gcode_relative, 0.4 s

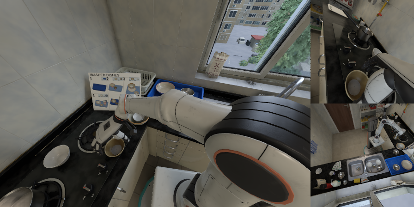R 234 430 898, -1 0 -100, -52 85 0, 128, tips 21 -8 177, 34 141 178, 9 141 178, -14 57 94, -30 55 85. Base. Camera 21 168 1480, 70 9 -71, 13 -99 0

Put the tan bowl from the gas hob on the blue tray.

G91 G1 X0.4 Y-0.6 Z-15.3 A0.1 B0.0 C0.2 S128.3
